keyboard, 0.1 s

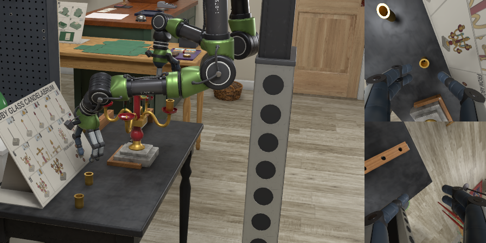R -31 536 2132, 30 88 37, 51 -47 71, 65, tips 0 -42 146, 12 40 146, -12 40 147. L -275 647 1583, 0 100 0, -74 0 67, 48, tips 0 33 145, 12 -33 147, -12 -32 147. Base. Camera 1491, 1 32 95, 100 -3 0

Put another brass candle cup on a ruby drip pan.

R> f10 L> f11
